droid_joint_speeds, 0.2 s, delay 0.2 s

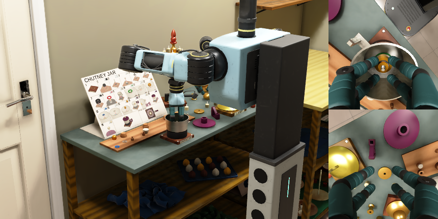R joints 48 58 -53 107 -110 96 154, 453 -279 130, 0 0 -100, 38 92 0, 30, tips 18 -23 131, 19 23 131, -19 23 131, -19 -23 131. L joints 91 16 -112 103 -94 68 -136, 383 4 80, 0 0 -100, -72 69 0, 15, tips 20 16 131, 19 -15 131, -19 -14 131, -19 15 131. Torso joints 735. Base. Camera -919 1446 887, 64 -67 -36, -73 -69 -1

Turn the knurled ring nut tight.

[-0.01, 0.00, 0.00, 0.00, -0.01, -0.01, 0.00, 0.74, 0.000, 0.000, 0.000, 0.000, 0.000, 0.000, 0.000, 0.000, 0.000, 0.000, 0.000, 0.000, -0.01, 0.02, 0.00, 0.05, -0.06, 0.00, 1.97, 0.85, 0.000, 0.000, 0.000, 0.000, 0.000, 0.000, 0.000, 0.000, 0.000, 0.000, 0.000, 0.000, 0.004, 0.000, 0.000, 0.00]
